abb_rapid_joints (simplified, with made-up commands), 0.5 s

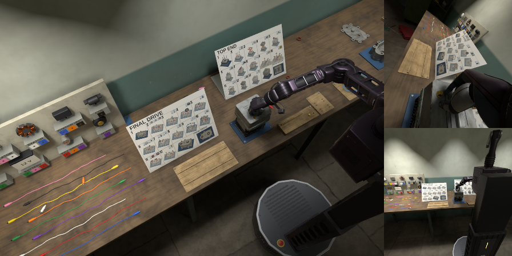R joints 73 14 -93 96 55 -52 31, 461 131 208, -1 0 -100, 52 86 -1, 6, tips 13 26 105, 13 53 105, 5 37 63, -9 34 55, -18 33 50. Torso joints 799. Base. Camera -43 695 1407, 44 -19 -88, -49 -87 -5
MoveAbsJ [72.7,14.3,-92.6,95.9,54.7,-52.2,30.8], v10, fine, tool0;
g_MoveTo 5.9;
Set_thumb [12.7,26.3,104.7];
Set_index [12.9,52.8,105.5];
Set_middle [5.4,36.7,62.7];
Set_ring [-8.6,34.2,55.2];
Set_little [-17.7,33.2,49.6];
Set_torso [799.3];
Set_base [0.0,0.0,0.0];

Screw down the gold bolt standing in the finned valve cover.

MoveAbsJ [71.6,12.4,-92.5,98.9,50.7,-55.2,35.7], v60, fine, tool0;
g_MoveTo 5.1;
Set_thumb [12.6,26.0,104.9];
Set_index [13.0,51.5,105.0];
Set_ring [-8.8,34.2,54.4];
Set_little [-17.8,33.2,49.5];
Set_base [0.0,-0.1,0.0];
